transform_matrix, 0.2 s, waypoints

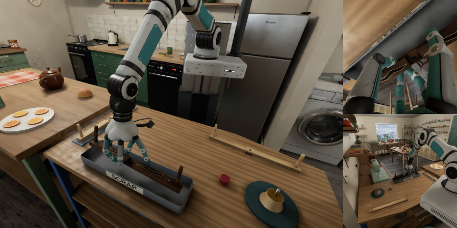R 670 -275 84, 18 -6 -98, 93 -31 19, 26, tips 0 -22 146, 89 -29 145, 11 17 146, -11 17 145, -89 -29 145. Camera 1040 -64 510, -85 -10 -52, -15 99 4
matrix: 0.315 0.932 0.177 0.670 0.949 -0.309 -0.060 -0.275 -0.002 0.187 -0.982 0.084; gripper: 0.026; thumb: 0.000 -0.022 0.146; index: 0.089 -0.029 0.145; middle: 0.011 0.017 0.146; ring: -0.011 0.017 0.145; little: -0.089 -0.029 0.145

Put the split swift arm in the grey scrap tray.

matrix: 0.318 0.931 0.179 0.670 0.948 -0.311 -0.064 -0.279 -0.004 0.190 -0.982 0.082; gripper: 0.011; thumb: 0.000 0.010 0.124; index: 0.089 -0.029 0.146; middle: 0.016 -0.010 0.134; ring: -0.019 -0.007 0.135
